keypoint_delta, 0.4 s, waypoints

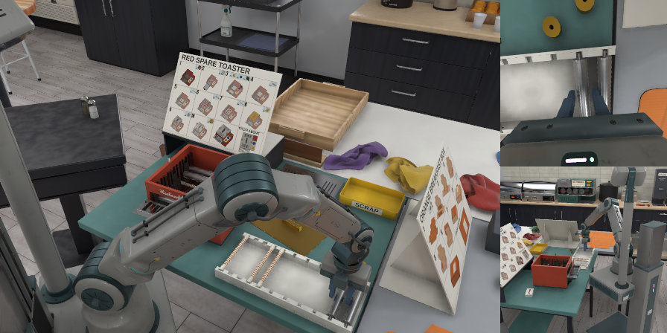R 232 879 671, 0 100 0, 87 0 -49, 32. Base. Camera 913, 0 58 82, 100 0 0

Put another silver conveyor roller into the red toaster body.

R500502499516501493486501509 B500500500
